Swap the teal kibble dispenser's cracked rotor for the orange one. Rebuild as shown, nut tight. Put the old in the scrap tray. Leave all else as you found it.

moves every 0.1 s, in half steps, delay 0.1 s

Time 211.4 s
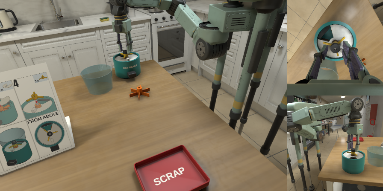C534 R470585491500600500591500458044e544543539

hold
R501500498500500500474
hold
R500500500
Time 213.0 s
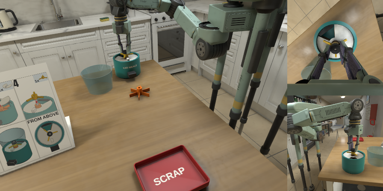C534 R470586491500600500599500483027e543545540

R501500498500394500500
R501500498500386500500e492518504
R503500499500388500500e499506502
R503500499500384500500e502498501
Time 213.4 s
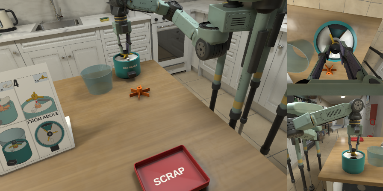C534 R470586491500600500583500555027e540550541

R503500499500382500500e501504503
R503500499500382500500e502498501
R503500499501386498500e504492499
R503500499501386498500e503494499
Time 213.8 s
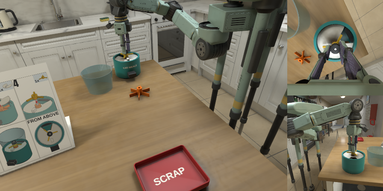C534 R470585491499600500524500597027e540551541

R504500499501384498500e504500501
R504500501501382498500e500502500
R504500501501386498500e502498501
R504500501501386498500e500500500
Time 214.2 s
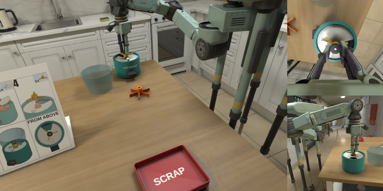C534 R470585491499600500436500576027e541550541

R502500501501386498500e500498500
R502500501501386498500e500500500
R502500501500386500500e502498501
R501500503500382500500e500502500
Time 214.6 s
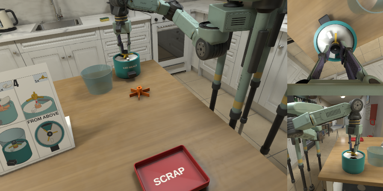C534 R470585491500600500400500504027e541550541

R501500503501386498500e500500500
R501500503500388500500e498502499
R502500501500384500500e500498500
R499500502500382500500e498500499
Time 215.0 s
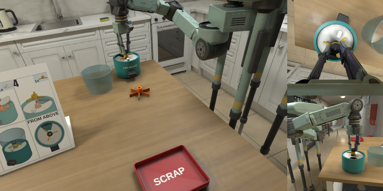C534 R470585491500600499430500429027e541550541

R500500500500384500500e499496497
R500500500502384501500e498502499
R500500500500392500500
R500500500500430500500
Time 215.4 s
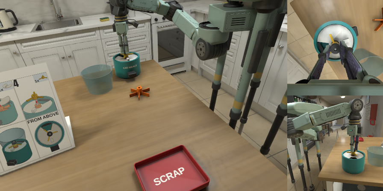C534 R470585491500600500505500400027e541550541

hold
hold
hold
R500500500500500500510
hold
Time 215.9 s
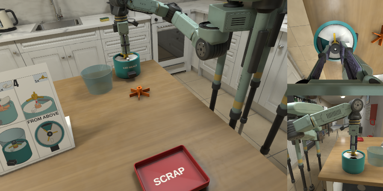C534 R470585491500600500526500403027e539553542

hold
hold
hold
hold
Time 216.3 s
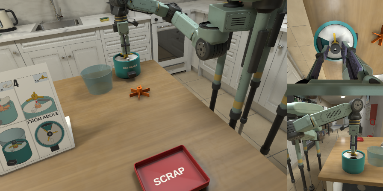C534 R470585491500600500526500403037e539553542

R500500500500524500500
R500500500500568500500e513468494
R500498500500602500500
R502498501500614500500
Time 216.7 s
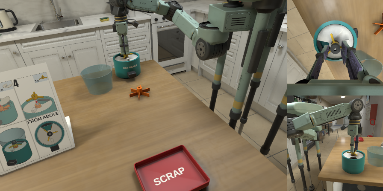C534 R470585491500600500495500400037e540551541

R502500501500616500500
R502500501500614500500e516468490
R500500500500614500500e508482494
R501500498500614500500e500500500
